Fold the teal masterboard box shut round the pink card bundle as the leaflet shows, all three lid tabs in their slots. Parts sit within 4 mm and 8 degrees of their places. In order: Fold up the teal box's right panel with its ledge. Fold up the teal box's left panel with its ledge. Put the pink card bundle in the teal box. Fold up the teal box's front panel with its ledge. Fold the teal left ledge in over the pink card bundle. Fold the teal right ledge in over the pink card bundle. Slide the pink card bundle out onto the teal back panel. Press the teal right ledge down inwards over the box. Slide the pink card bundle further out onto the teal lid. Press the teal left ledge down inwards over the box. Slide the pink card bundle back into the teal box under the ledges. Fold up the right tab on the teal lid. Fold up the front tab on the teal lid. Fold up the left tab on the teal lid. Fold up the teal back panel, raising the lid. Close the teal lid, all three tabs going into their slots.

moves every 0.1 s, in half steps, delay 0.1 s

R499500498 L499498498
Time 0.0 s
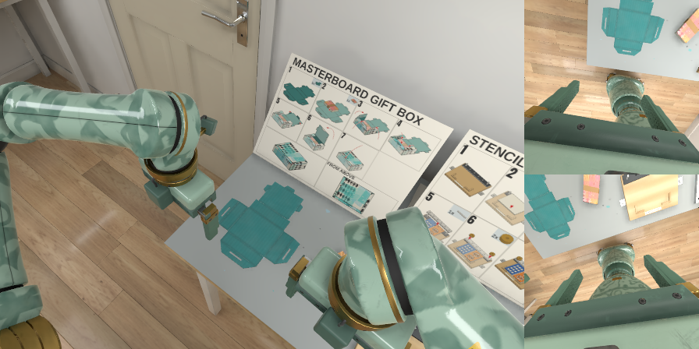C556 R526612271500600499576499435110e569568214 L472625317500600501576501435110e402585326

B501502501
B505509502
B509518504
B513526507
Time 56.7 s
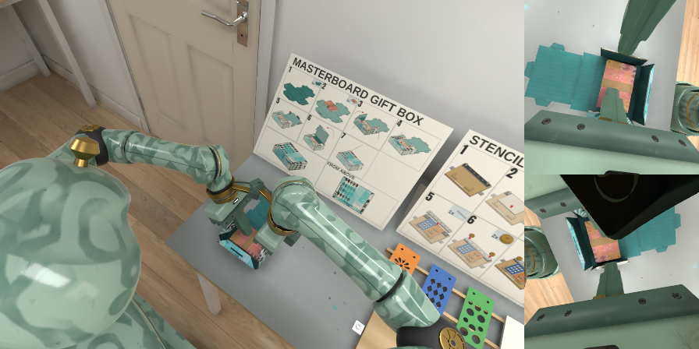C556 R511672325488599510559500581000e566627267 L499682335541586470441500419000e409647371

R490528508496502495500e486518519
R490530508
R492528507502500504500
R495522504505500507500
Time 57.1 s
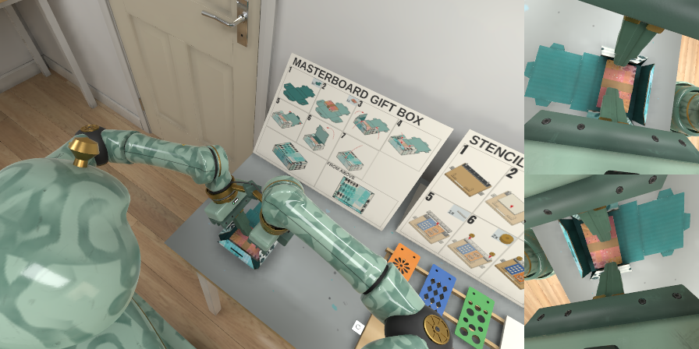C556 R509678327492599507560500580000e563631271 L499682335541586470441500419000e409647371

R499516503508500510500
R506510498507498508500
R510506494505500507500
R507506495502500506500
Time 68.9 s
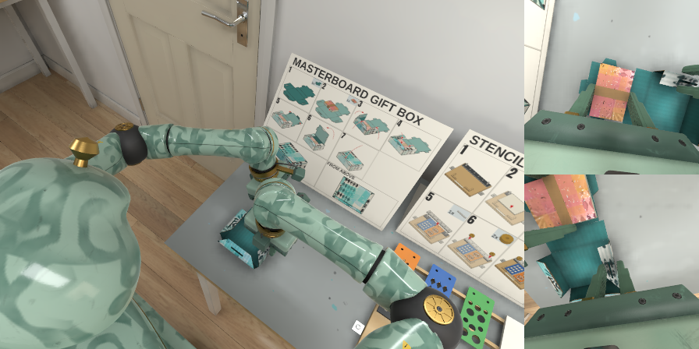C556 R511681324501600500580500440020e563620274 L518685354528594480441501419057e431641368

hold
hold
hold
R502500499500500500493
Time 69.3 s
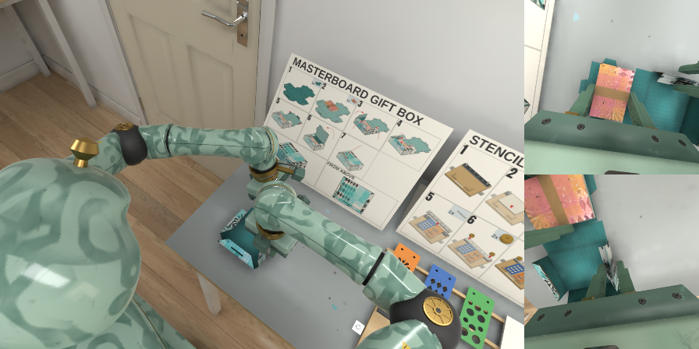C556 R511682324501600500580500440020e563621274 L518685354528594480441501419057e431641368

R506500498500500500489
R506500498
R506500498
hold
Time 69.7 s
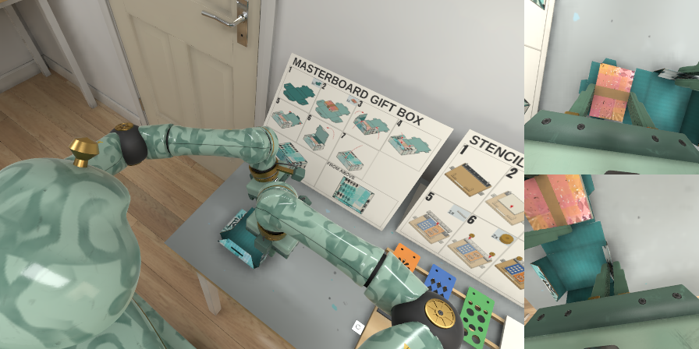C556 R512682323501600500580500440009e563621273 L518685354528594480441501419057e431641368

hold
hold
R502500499
R504500498
hold
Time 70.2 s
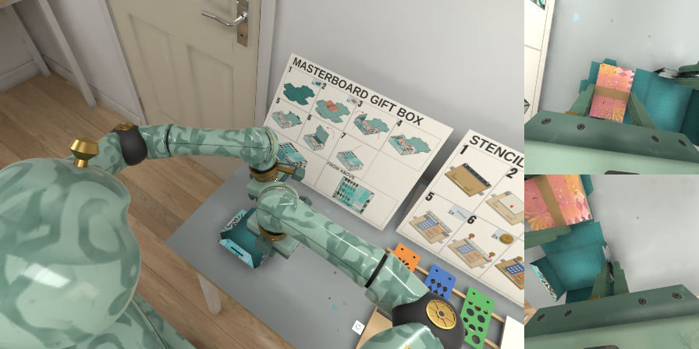C556 R512682323501600500580500440009e564621273 L518685354528594480441501419057e431641368

R502500499
hold
R500500500500500500529
R498500501
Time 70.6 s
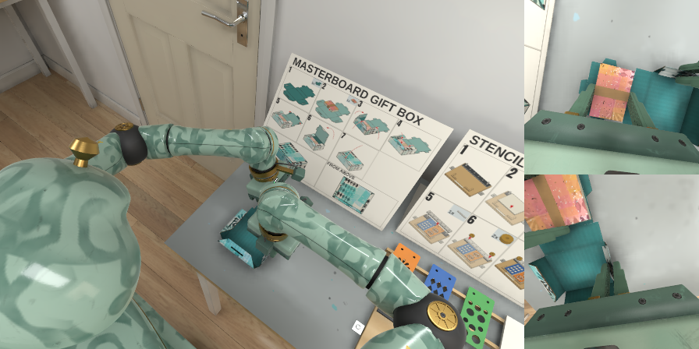C556 R512682323501600500580500440009e564621273 L518685354528594480441500419057e431641368

R495498504500500500532
R494498507
R492496507
hold
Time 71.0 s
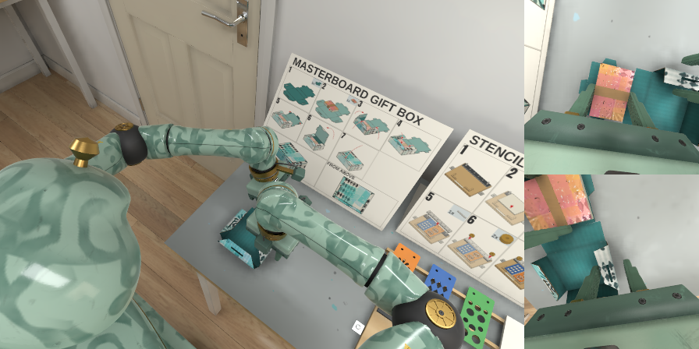C556 R511682324501600500580500440042e563620274 L518685354528594480441501419057e431641368

hold
hold
hold
hold
